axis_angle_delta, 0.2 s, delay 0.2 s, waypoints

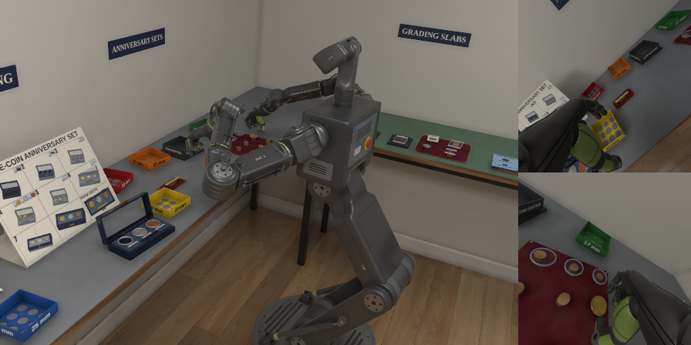R 582 -342 48, 2 -1 -100, 98 -20 2, 28, tips 16 17 107, 16 77 108, 6 43 74, -10 40 66, -21 39 60. L 382 280 202, -1 0 -100, -100 0 1, 77, tips 15 -1 125, 24 -93 125, 6 -93 125, -10 -40 66, -22 -39 60. Base. Camera -615 1521 944, 47 -76 -45, -83 -55 6

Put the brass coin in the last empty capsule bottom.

right position: 0.9 -0.5 -0.8; rotation: 0.00 0.07 1.00 1.0; gripper: 2.8; thumb: 0.0 0.0 0.0; index: 0.0 0.0 0.0; middle: 0.0 0.0 -0.1; ring: 0.0 0.0 0.0; little: 0.0 0.0 0.0
left position: 0.0 0.0 0.0; gripper: 7.6; thumb: 0.0 0.0 0.0; index: 0.0 0.0 0.1; middle: 0.0 0.1 0.0; ring: 0.0 0.0 0.0; little: 0.0 0.0 0.0
base: 0.0 0.0 0.0
